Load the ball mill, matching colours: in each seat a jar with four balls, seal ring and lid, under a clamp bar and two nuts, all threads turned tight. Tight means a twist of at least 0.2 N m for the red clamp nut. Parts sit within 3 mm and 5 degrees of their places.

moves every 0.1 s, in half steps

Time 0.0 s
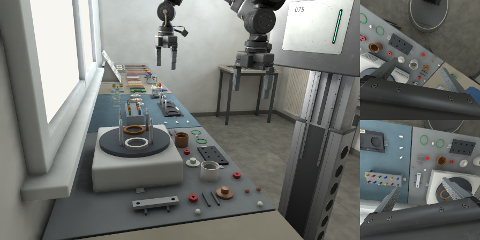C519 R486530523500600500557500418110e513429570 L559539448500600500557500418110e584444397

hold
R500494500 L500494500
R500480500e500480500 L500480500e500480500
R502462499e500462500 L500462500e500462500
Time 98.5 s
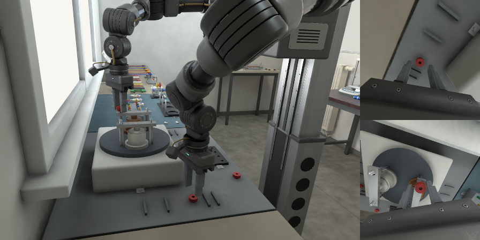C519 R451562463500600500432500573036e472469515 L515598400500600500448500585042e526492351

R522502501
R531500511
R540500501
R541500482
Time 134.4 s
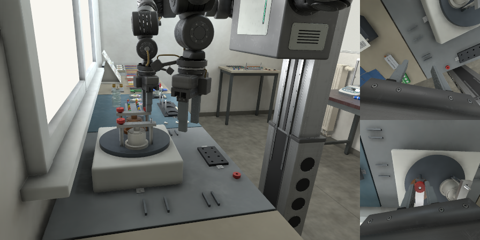C519 R474563469500600500549500413026e469470524 L509549395500600500544500590060e527450345

R500490506500496500500 L509508508501494502500
R500480513500488500500 L518518515501488502500
R501476523500476500500 L527530525500482500500
R502474533500464500500 L536540532500476500500
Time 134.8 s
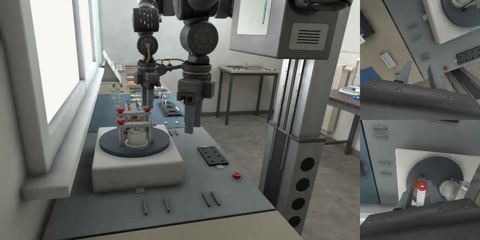C519 R474559472500600500556500417037e469467527 L513552397500600500537500593042e526453346

R502472546500448500500 L546554544500470500500
R503472554500438500500 L554562549500466500500
R504480562500430500500e495468556 L559564552500462500500e454564551
R505488566500424500523e499472555 L559564552500460500500
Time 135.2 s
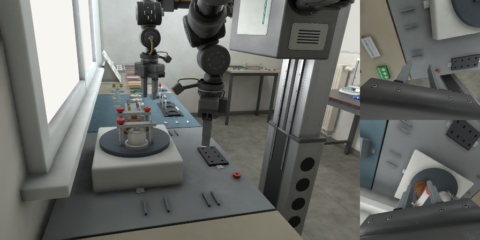C519 R474554481500600500582500443037e468461538 L522563406500600500517500599042e517465355

R506492568500422500500e500474559 L560566554500460500500
R503492566502422499500e501482561 L557566553500462500500
R503492566502422499500e504484562 L557566553500462500500
R504492568502422499500e506482563 L559566552500462500500
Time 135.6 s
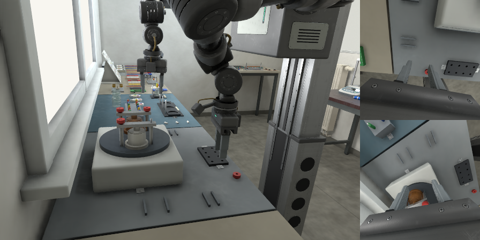C519 R475552497499600500600501504060e468456551 L536579418500600500484500599042e510483369

R505492566500422500500 L559564552500462500500e504608562
R505492566500420500500 L559562552500462500500e515610558
R505492566502422499500 L550556544500466500500e514586556
R505492566502424499500 L542546537500472500500
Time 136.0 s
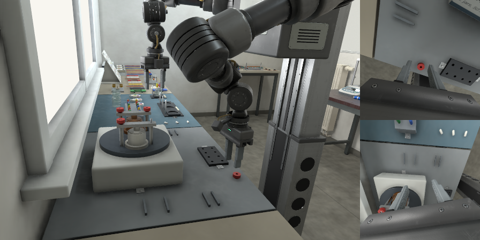C519 R476550511500600500581500558060e471453564 L548593429500600500458500591042e511504383

R504492556500432500500 L530534526500480500500
R503494547500442500500 L523524520500486500500
R501496535500458500500 L511512509500492500500
R502498525502470499500 L505504503
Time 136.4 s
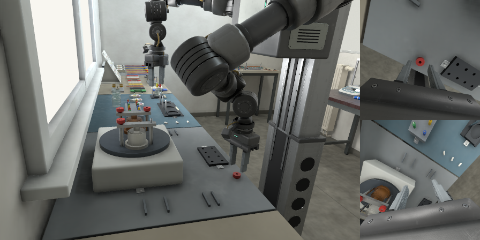C519 R477549521500600500552501585060e474452575 L553598433500600500449500586042e513511389

R500498513502484499500
hold
hold
L500500500
hold
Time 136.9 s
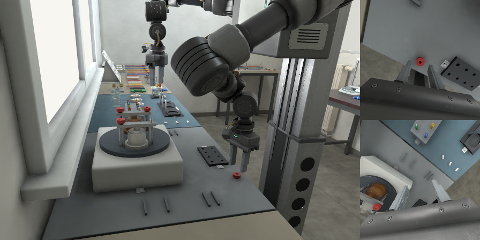C519 R477549523500600500544500590060e475452577 L553598433500600500448500585042e513511389

hold
L500514500
L500526500
L500534500
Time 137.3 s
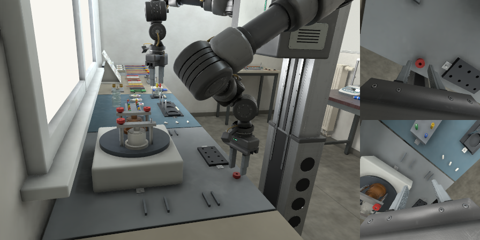C519 R477549523500600500544500590060e475452577 L553602433500600500448501585042e515513387

L499532498501500502500e528526476
L500524500e530528475
L500516500e525522481
Le513512489
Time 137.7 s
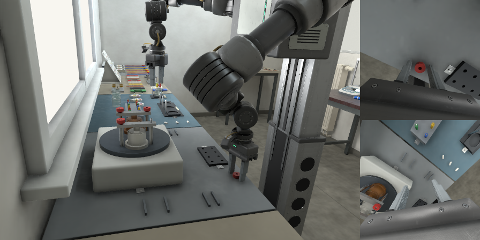C519 R477549523500600500544500590060e475452577 L553607433500600500448500585042e521518383

L500502500
hold
L500500500500500500474
hold
hold
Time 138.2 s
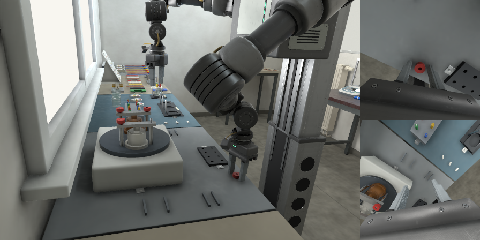C519 R477549523500600500544500590060e475452577 L553607433500600500448500585041e521519382

hold
hold
hold
L500498500
L494488500500496500500
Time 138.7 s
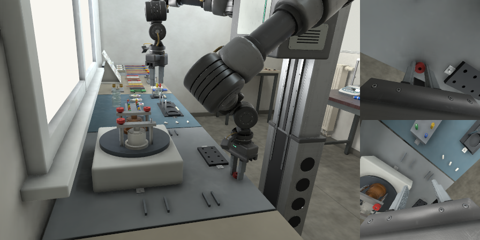C519 R477549523500600500544500590060e475452577 L553606433500600500448500585024e521519382

L486478502500494500500
L472464503500488500500
L457454504500484500500
L441444505500478500500
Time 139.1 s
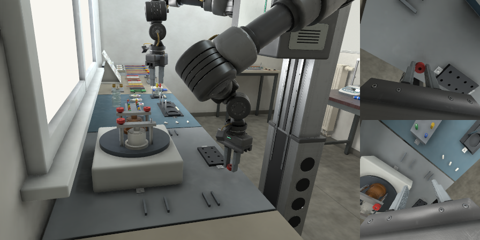C519 R477549523500600500544500590060e475452577 L548600434500600500441500581024e516513383

L429436507500472500500e449416511
L420434507499468498500e445398512
L412436508499466498500e458404501
L410438509500464500500e472418492
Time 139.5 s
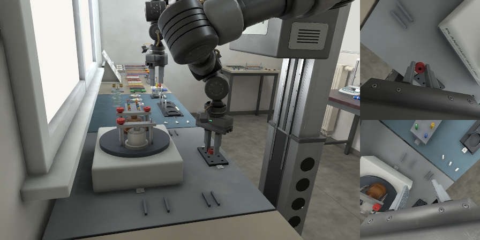C519 R477549523500600500544500590060e475452577 L529584436500600500422500563024e506494384

L410438509500464500500
L410438507500464500500
L411440506500464500500
L410438509501464502500e484416509
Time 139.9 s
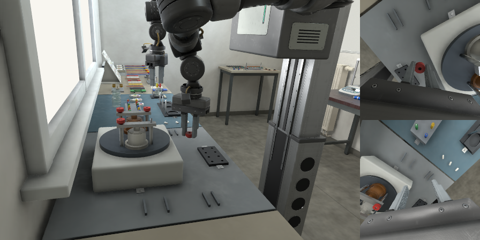C519 R477549523500600500544500590060e475452577 L510571437500600500408500540024e503479383

L410438509501464502500e485416513
L410442509500466500500e490434514
L412450508500466500500
L422458505500470500500
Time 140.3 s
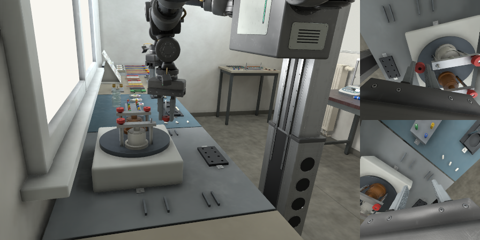C519 R477549523500600500544500590060e475452577 L493561439500600500402500519024e500465386

L434468505501474502500
L451480504501480502500
L465488503500486500500
L482494502
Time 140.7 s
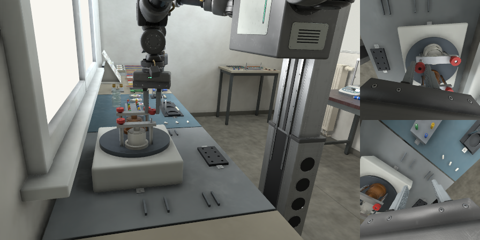C519 R477549523500600500544500590060e475452577 L482556440500600500400500503024e500462388

hold
hold
hold
hold
hold
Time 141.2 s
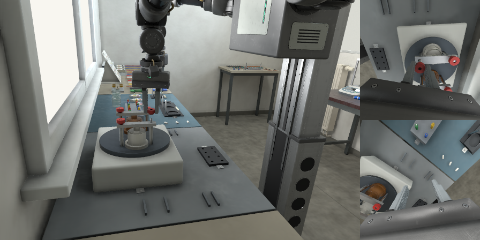C519 R477549523500600500544500590060e475452577 L481555440500600500400500503024e499461388

L500510500
L499520498
L499524498
L499522498
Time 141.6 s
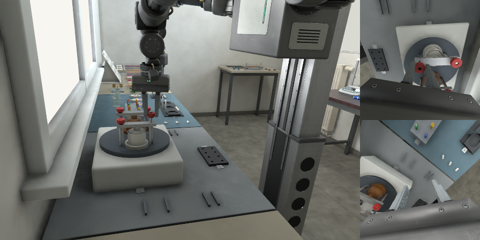C519 R477549523500600500544500590060e475452577 L481559440500600500400500503024e499464389

L500518500
L501514502501506502500
L501506502501544502500
L501504502500584500500e495480510
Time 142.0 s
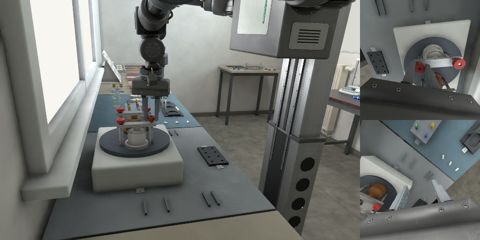C519 R477549523500600500544500590060e475452577 L481561440500600500401500515024e499465389

L501504502500606500500
L501504502500602500500
L501504502500568500500
hold
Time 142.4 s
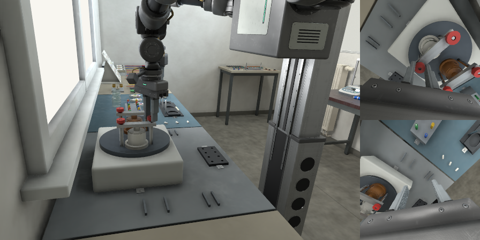C519 R477549523500600500544500590060e475452577 L480561440500600500430500572024e499461391

L503504501500506500500
hold
L503504501500500500512
L503502501
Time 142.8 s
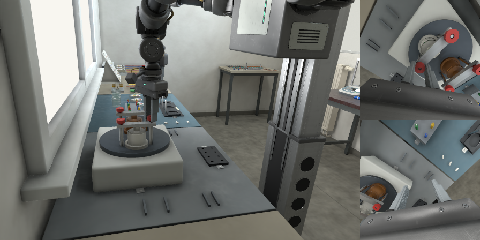C519 R477549523500600500544500590060e475452577 L481561440500600500432500573029e499461391

hold
L505500496
L512504492
L522504501
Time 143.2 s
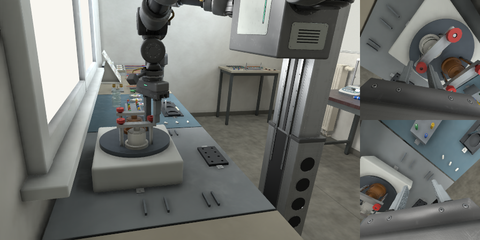C519 R477549523500600500544500590060e475452577 L482562440500600500432500573036e499461390

L529500511
L539500502
L541500482
L528500463
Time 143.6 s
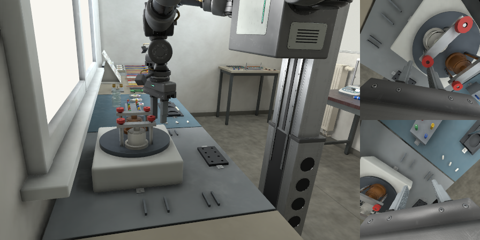C519 R477549524500600500544500590060e475452577 L488562441500600500432500574037e499462388

L508500453e510492467
L485500454e509490476
L464500461e507492483
L458500480e502492493
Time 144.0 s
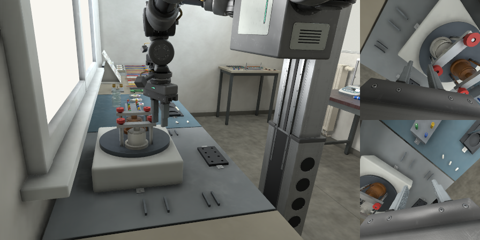C519 R477549523500600500544500590060e475452576 L487562432500600500432500573036e501461383

R499502503 L460500499500500500500
L465498520
L476498535
L497500541
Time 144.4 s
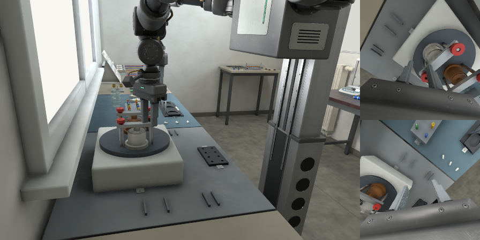C519 R477549523500600500544500590060e475452576 L480562433500600499432500573036e500460386

L518498542
L537498536
L542498526
L541500503
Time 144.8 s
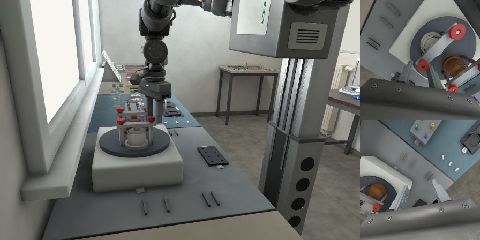C519 R477549523500600500544500590060e475452577 L484562441499600500432500573037e499461390

L538500481
L523500463
L506500454
L485500454
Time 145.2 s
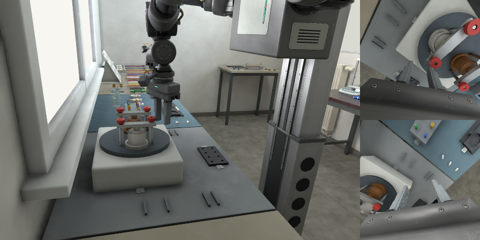C519 R477549523500600500544500590060e475452577 L490562438500600501433500574036e501462385

L464500461
L458500480
L459500497
L462500519
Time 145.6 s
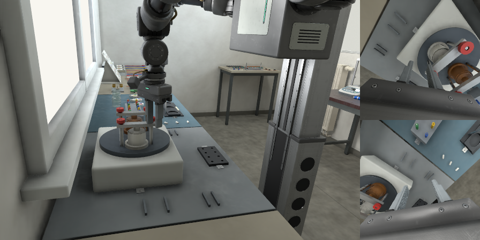C519 R477549522500600500544500590060e475452576 L483562431500600500432500573035e501461383

L474500536e487494538
L495500542e489498535
L519498544
L537498534
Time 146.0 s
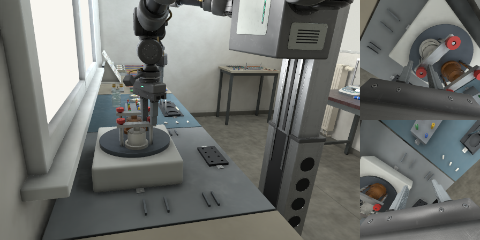C519 R477549523500600500544500590060e475452577 L480562438500600500432500573036e499461389

L542498524
L541500503
L538500481
L523500463
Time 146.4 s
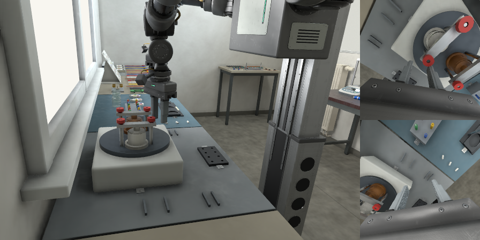C519 R477549524500600500544500590060e475452577 L488562441500600501432499574037e499462388

L506500454
L484500453
L464500461
L457500478
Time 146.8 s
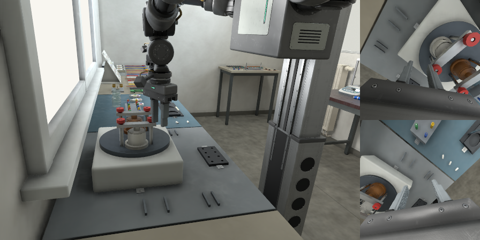C519 R478549523500600500544500590060e475452576 L488562433500600500432500574036e502461382

L456500494
L455500517
L464500537501496502500
L491500543499484503500e487504538
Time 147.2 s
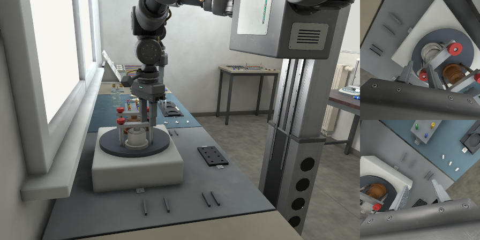C519 R477549523500600500544500590060e475452576 L479562433500600500432500573036e500462386

L516500541498464501500e492506532
Re500498500 L519500525500432500500e496514514
L507500508500406500500e501522497
L500500500500392500500e502522493
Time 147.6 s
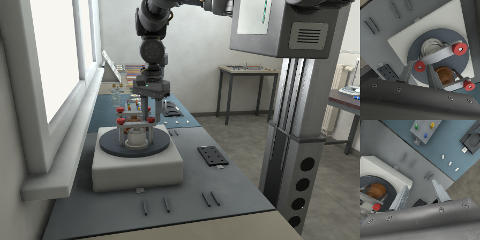C519 R477549523500600500544500590060e475452576 L481562440500600500406500535036e499464390

L500500500501398502500
L500500500500436500500
L500500500500476500500
L500500500500496500500
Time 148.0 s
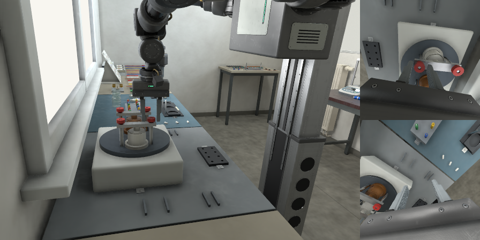C519 R477549523500600500544500590060e475452576 L481562440500600500401500487036e499467389

hold
L500500500500500500480
hold
L500502500
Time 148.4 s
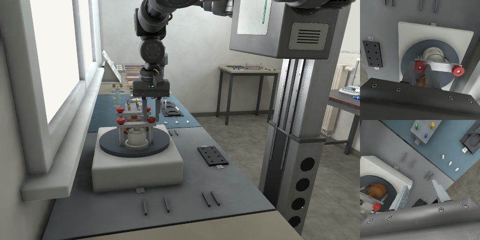C519 R477549523500600500544500590060e475452576 L481562440500600500401500486026e499467389

hold
L500502500500508500500
L500502500500546500500
L500502500500586500500
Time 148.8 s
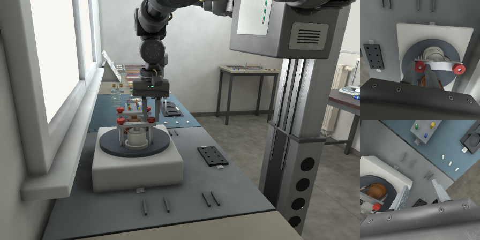C519 R477549523500600500544500590060e475452576 L481562440500600500400500492026e499467389

Re500502500 L500502500500606500500e497476509
L500502500500612500500
L500502500500610500500
L500502500500610500500
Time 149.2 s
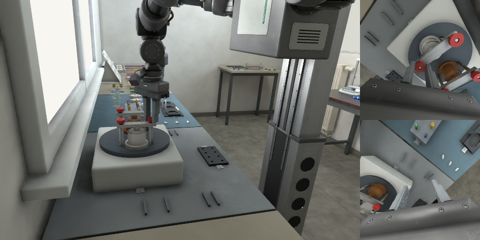C519 R477549523500600500544500590060e475452577 L481562440500600500430500571026e499462391

L500502500500610500500e497472516
L500502500500610500500
L500502500500612500500
L500500500500612500500
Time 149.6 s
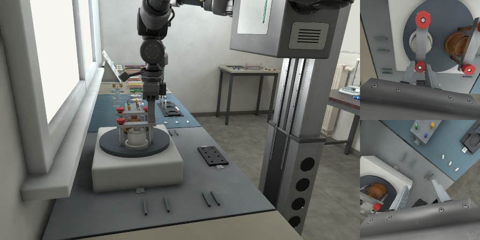C519 R477549523500600500544500590060e475452576 L481562440500600500503500600026e498457394

L500500500500612500500
L500500500500612500500e499472522
L500500500499612498500e499484511
L500498500500614500500
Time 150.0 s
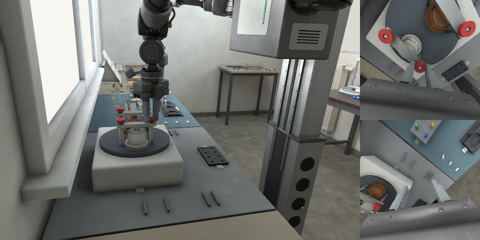C519 R477549523500600500544500590060e475452577 L481563440500600500574500567027e498452397

L500498500500612500500e499504498
L499500498500606500500
L499500498500568500500
hold
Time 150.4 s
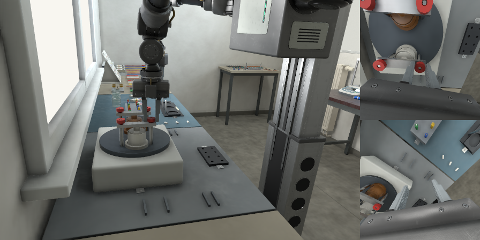C519 R477549523500600500544500590060e475452576 L481563440500600500600500505026e498452397

L500500500500506500500
hold
L500500500500510500500
L500500500500546500500e501508496
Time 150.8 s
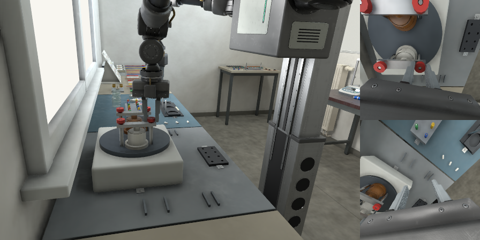C519 R477549523500600500544500590060e475452576 L481563440500600500600500501026e498452397

L500500500500580500500
L500500500500562500500
L500500500500524500500
hold
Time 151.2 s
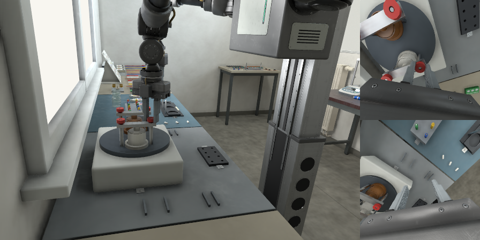C519 R477549523500600500544500590060e475452577 L481563440500600500593500463024e498452397

hold
L500500500500544500500e500510494
L500500500500582500500
L499500498500566500500
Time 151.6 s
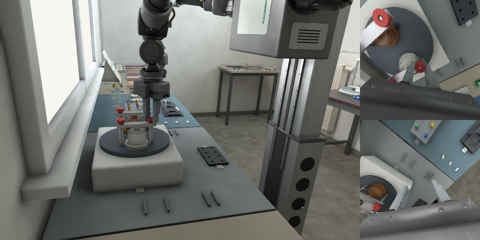C519 R477549523500600500544500590060e475452577 L481563440500600500584500446026e498452397

L500500500500528500500
hold
hold
L500500500500502500511
